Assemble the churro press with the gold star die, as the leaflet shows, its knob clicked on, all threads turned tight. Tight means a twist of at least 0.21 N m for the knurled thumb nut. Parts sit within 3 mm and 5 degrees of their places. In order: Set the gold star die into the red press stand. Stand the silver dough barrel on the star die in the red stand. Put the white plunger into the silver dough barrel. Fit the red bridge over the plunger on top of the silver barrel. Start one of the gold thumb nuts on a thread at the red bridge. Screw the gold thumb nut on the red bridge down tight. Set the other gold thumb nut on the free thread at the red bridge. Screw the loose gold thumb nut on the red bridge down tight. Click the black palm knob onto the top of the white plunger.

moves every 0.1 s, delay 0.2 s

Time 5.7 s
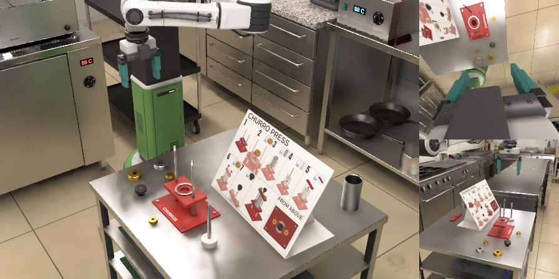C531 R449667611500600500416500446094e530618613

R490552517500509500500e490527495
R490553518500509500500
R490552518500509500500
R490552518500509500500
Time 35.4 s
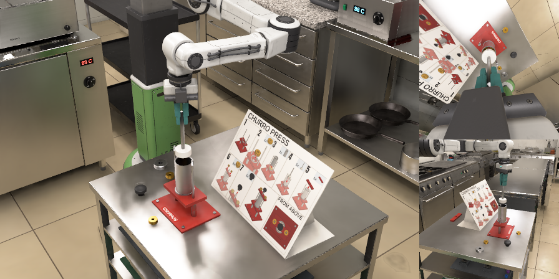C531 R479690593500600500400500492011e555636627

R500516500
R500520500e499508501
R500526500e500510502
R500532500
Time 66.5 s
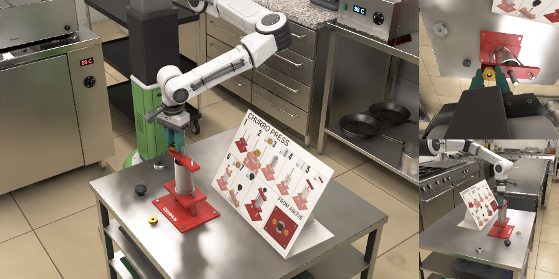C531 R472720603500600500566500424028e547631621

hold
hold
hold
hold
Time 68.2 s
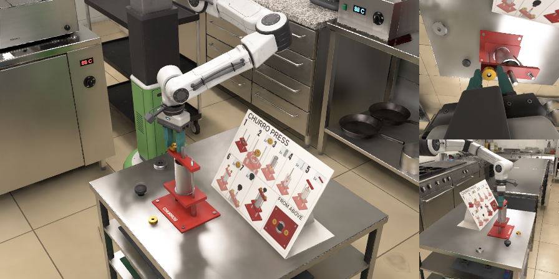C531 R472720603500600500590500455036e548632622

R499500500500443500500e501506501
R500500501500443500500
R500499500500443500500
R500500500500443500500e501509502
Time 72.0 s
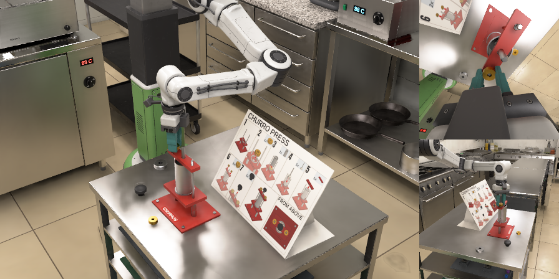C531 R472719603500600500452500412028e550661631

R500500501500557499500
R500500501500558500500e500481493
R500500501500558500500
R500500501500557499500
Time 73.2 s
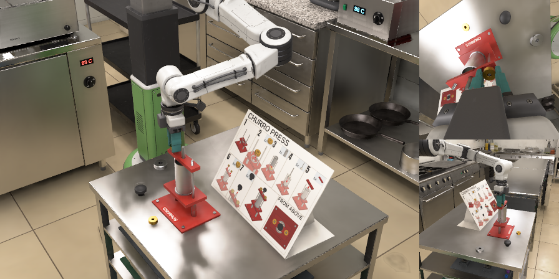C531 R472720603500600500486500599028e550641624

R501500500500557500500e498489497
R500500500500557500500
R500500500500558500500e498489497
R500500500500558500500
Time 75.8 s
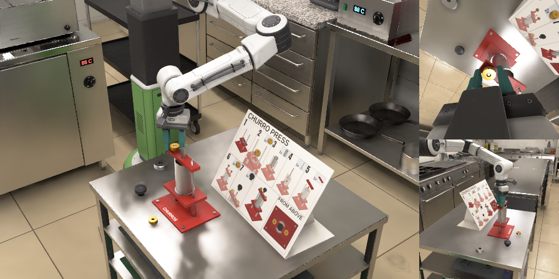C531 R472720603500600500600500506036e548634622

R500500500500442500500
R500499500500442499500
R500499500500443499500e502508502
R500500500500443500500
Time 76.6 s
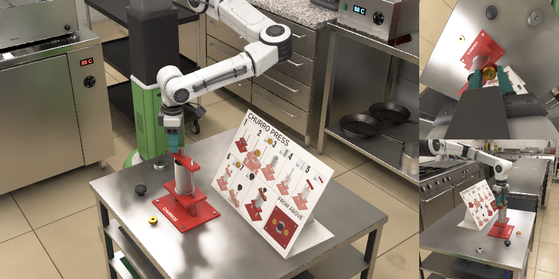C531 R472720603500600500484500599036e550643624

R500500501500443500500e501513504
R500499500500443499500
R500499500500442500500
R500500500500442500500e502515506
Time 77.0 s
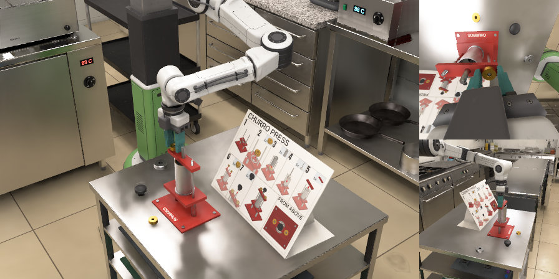C531 R472720603500600500416500555036e551648626

R500500500500443500500
R499500500500443500500e499514505
R500500500500443500500
R500500500500443500500
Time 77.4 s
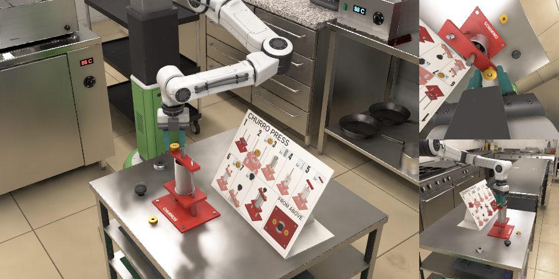C531 R472720603500600500403500474036e551655629

R500500501500443500500e498519507
R500500501500443500500
R500499500500446500500e497516506
R499499500500452500500
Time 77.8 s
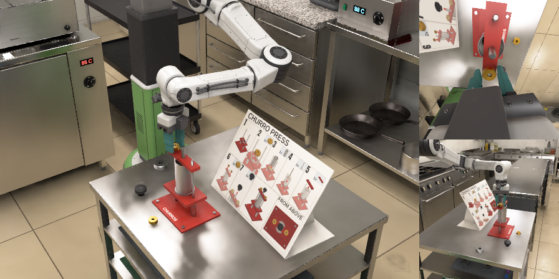C531 R472720603500600500454500411036e550663632

R500500500500468499500
R500500500500484500481
R500500500500494500500
hold
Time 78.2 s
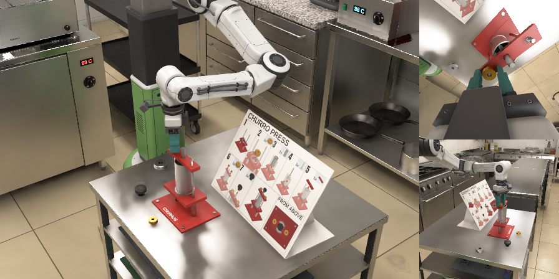C531 R472720603500600500510500401036e549668634

hold
hold
hold
hold
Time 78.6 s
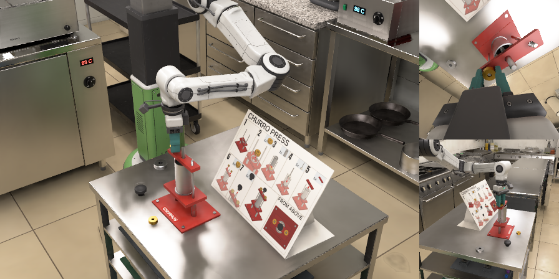C531 R472720603500600500514500401028e549668634

R500500500500523500500e502490496
R500500500500546500500
R500500500500556500500e504478491
R500500500500557500500
R500500501500557500500e502480492
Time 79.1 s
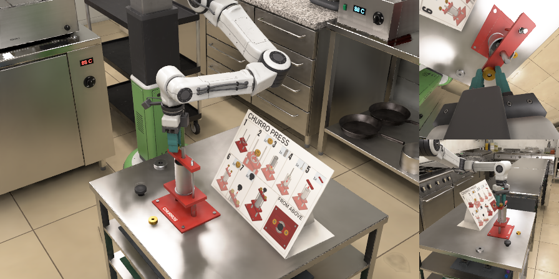C531 R472720603500600500472500404028e549665632

R500500501500557500500
R500500501500557500500e501481493
R500500501500558500500
R500500501500558500500e500483494
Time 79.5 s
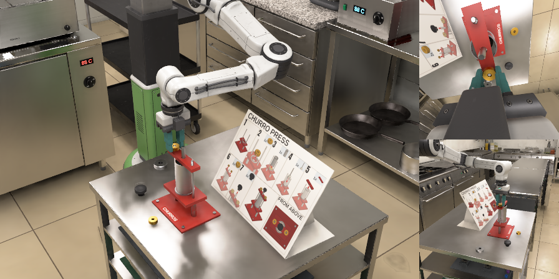C531 R472720603500600500406500466028e550655628

R500500501500557500500
R500500501500557500500e500484495
R500500501500557500500
R500500501500557500500
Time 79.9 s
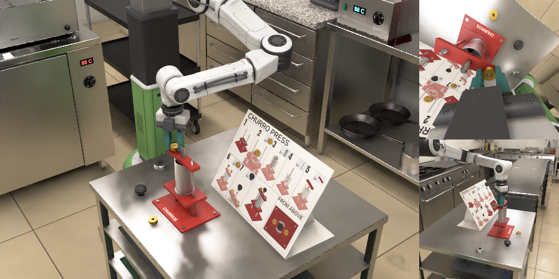C531 R472720603500600500412500547028e550648626

R500500501500557500500e499486496
R500500501500558500500
R501500501500558500500
R501500500500557500500e498488497
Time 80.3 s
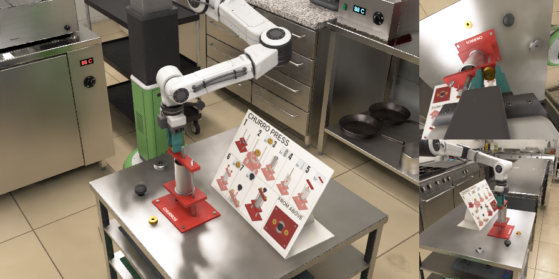C531 R472720603500600500475500597028e550642624

R501500500500557500500
R500500500500557500500
R500500500500557499500e497489496
R500500500500557499500
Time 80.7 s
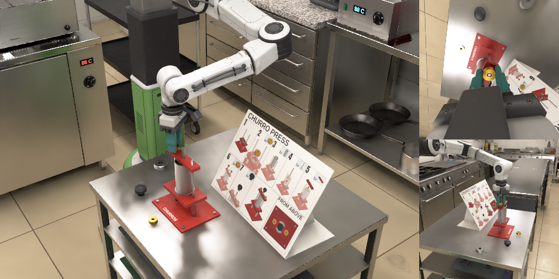C531 R472720603500600500555500583028e549638623

R501500500500558500500e497488497
R501500500500558500500
R500500500500557499500
R500500500500557500500e498492498
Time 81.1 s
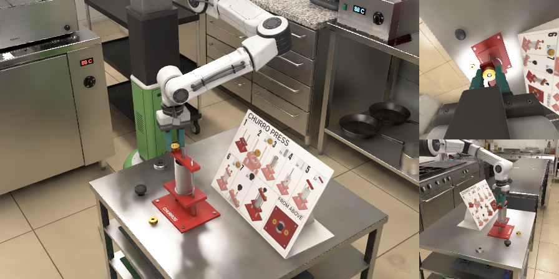C531 R472720603500600500597500525028e548634622

R500500500500557500500
R500500500500556500500
R500500500500552500510e497494498
R500500500500534500508
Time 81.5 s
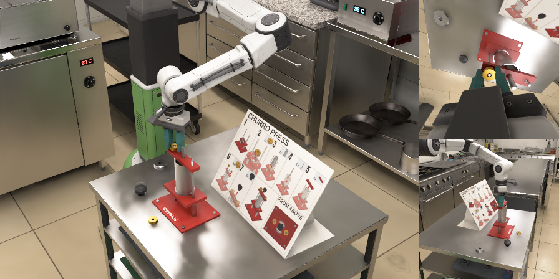C531 R472720603500600500578500438028e547631621

R500500500500515500500
hold
hold
hold
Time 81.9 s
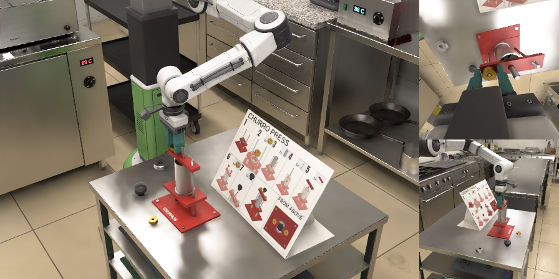C531 R472720603500600500555500416036e547630621

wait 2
R500499500500478500500
R500499500500457500500e501503501
R500500500500447500500
R500500500500447500500
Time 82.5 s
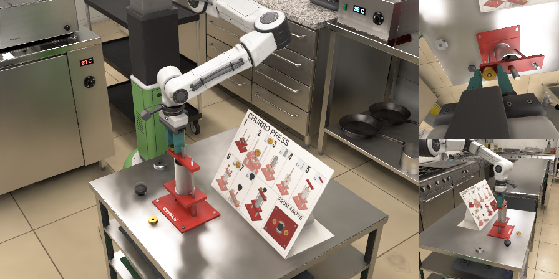C531 R472720603500600500571500430036e547630621

R500500501500446500500e503507502
R499499501500446500500
R499500500500447500500e500507501
R500500500500447499500
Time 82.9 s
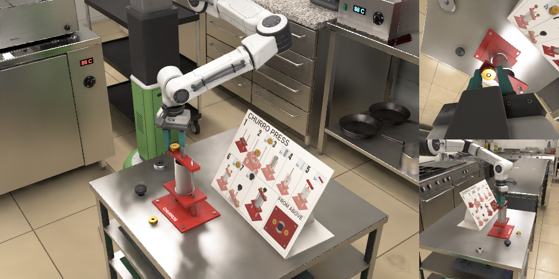C531 R472720603500600500600500500036e548634622

R500500500500446499500e501506501
R500500500500446500500
R500500500500447500500
R500500500500447500500e503509503
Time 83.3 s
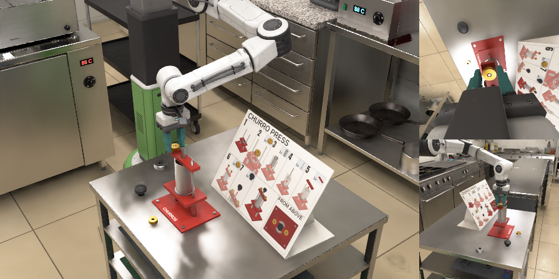C531 R472720603500600500571500570036e549637623

R500499500500450500500
R500499500500456500500
R500500501500470500500
R500500501500485500481
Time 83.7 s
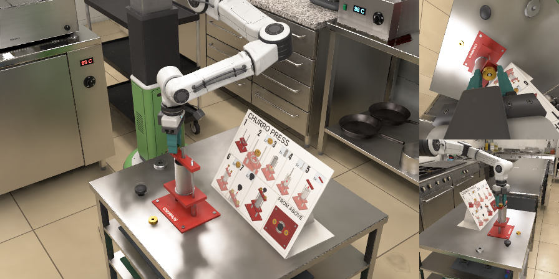C531 R472720603500600500513500599036e550640624

R500500500500494500500e499497499
hold
R499499500500499500500
hold
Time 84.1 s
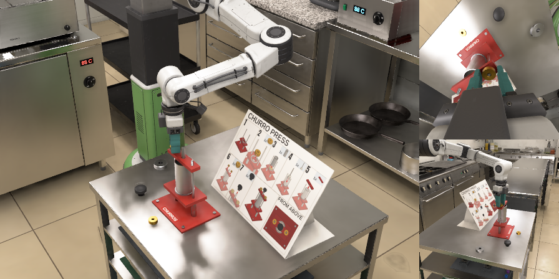C531 R472720603500600500484500599036e550642624

hold
hold
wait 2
R500499500500522500500
R500499500500543500500
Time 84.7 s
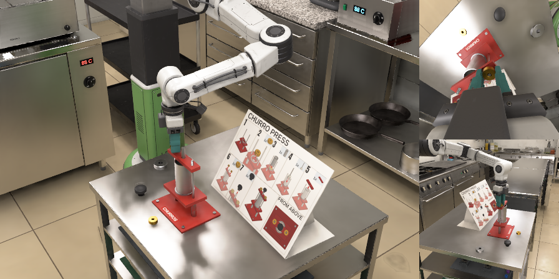C531 R472720603500600500483500598028e550641624

R500499500500552500500e496489496
R500499500500553500500
R500499500500553500500
R500499501500553500500e497490497
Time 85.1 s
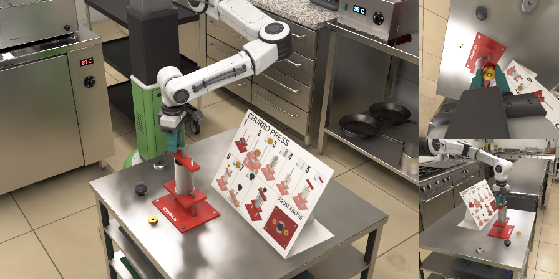C531 R472720603500600500549500587028e549638623

R500499501500553500500
R500499501500553500500e497489497
R500499501500553500500
R500499501500553500500
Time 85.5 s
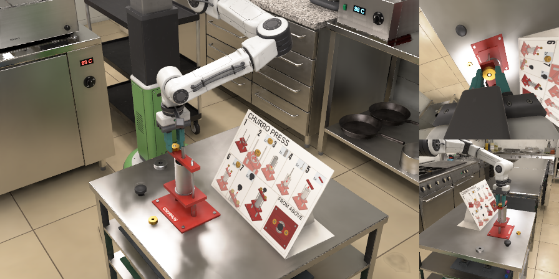C531 R472720603500600500596500528028e548634622

R500499501500553500500e497493498
R500499501500553500500
R500499501500552500500e497492498
R500499501500548500510
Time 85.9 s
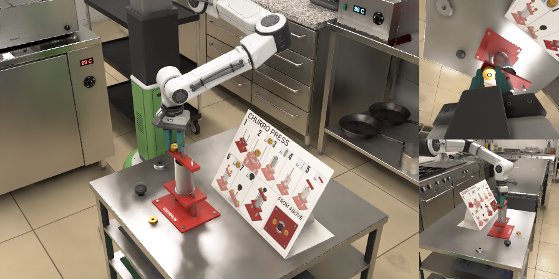C531 R472720603500600500589500453028e547631621

R500499501500531500508
R500499501500514500500
hold
hold
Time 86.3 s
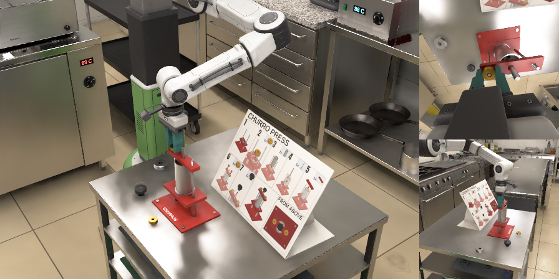C531 R472720603500600500557500418028e546630620

hold
hold
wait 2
R500491500
R500480500e503486501
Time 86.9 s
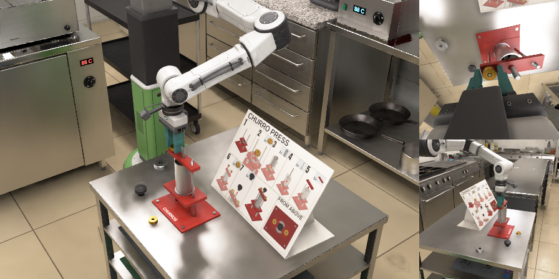C531 R472720603500600500557500418036e546630621

R500465499e505476503
R499457498500499500500e503471503
R495462493500497500500
R490477487500495500516
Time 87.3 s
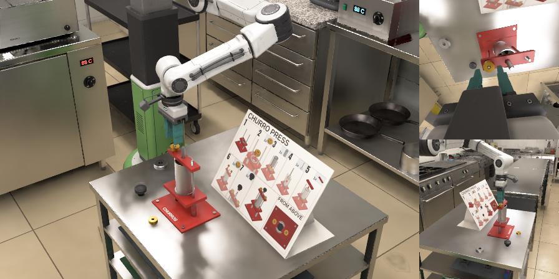C531 R472707603500600500558500418036e548621622

R486504481500492500500
R484526477500490500500
R483540476500490500500e476527486
R483545477500490500500e475528488
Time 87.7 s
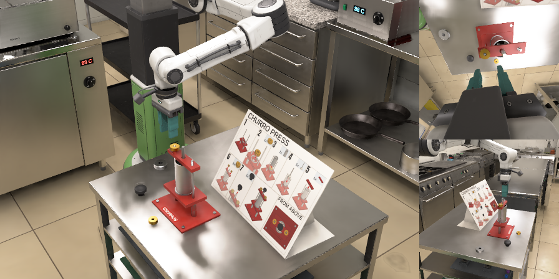C531 R468705597500600500565500424041e544620620

R484546477500490500500e474532490
R484547477500490500500e473535492
R485548478499491500500e475534495
R486549481499492500500e474534497
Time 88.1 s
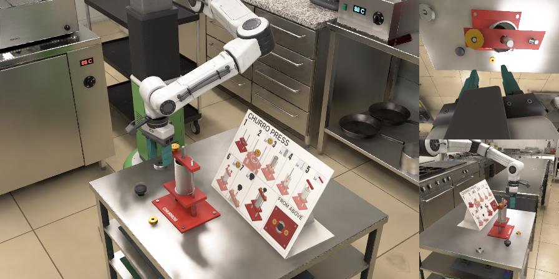C531 R460726585500600501576500435052e531636614

R489551484499493500500e474534499
R490552486499494500500e475535502
R493552490499496501500e478537505
R496550494499497501500e481533507
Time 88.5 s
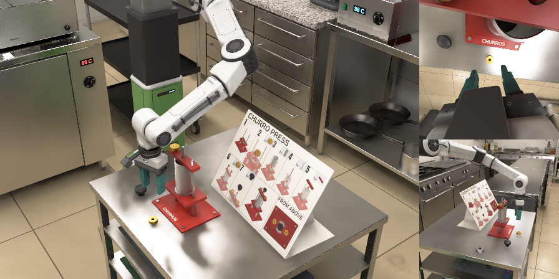C531 R455747578500600501583500444052e519651613

R498540497
R499527499
R500513500
hold
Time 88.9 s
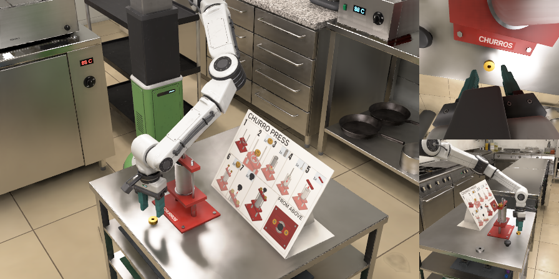C531 R454763576500600500584500446052e514661615

hold
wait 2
R500505499
R499511499
R499515500
